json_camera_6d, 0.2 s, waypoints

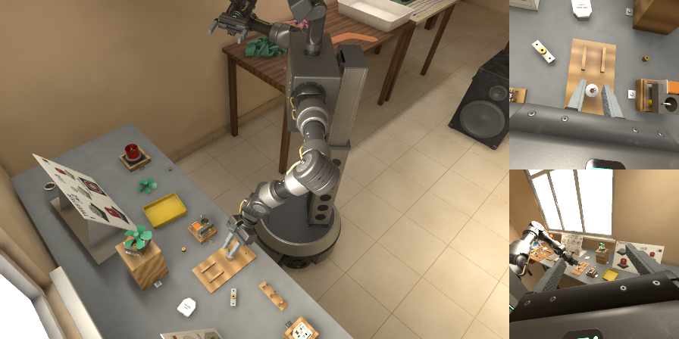R -115 -523 1361, -29 75 -60, -95 -31 7, 110. L -92 292 1275, -47 80 36, -59 -59 55, 29. Base. Camera 1216, 1 -68 -73
{"right": {"position": [-0.115, -0.523, 1.361], "rotation": [0.130, -0.591, -0.796, -0.949, -0.307, 0.073], "gripper": 0.110}, "left": {"position": [-0.092, 0.292, 1.275], "rotation": [-0.652, -0.045, -0.757, -0.592, -0.594, 0.545], "gripper": 0.029}, "base": [0.000, 0.000, 0.000]}

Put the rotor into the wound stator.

{"right": {"position": [-0.115, -0.523, 1.361], "rotation": [0.129, -0.591, -0.796, -0.949, -0.307, 0.073], "gripper": 0.110}, "left": {"position": [-0.093, 0.292, 1.275], "rotation": [-0.652, -0.044, -0.757, -0.592, -0.595, 0.544], "gripper": 0.003}, "base": [0.000, 0.000, 0.000]}
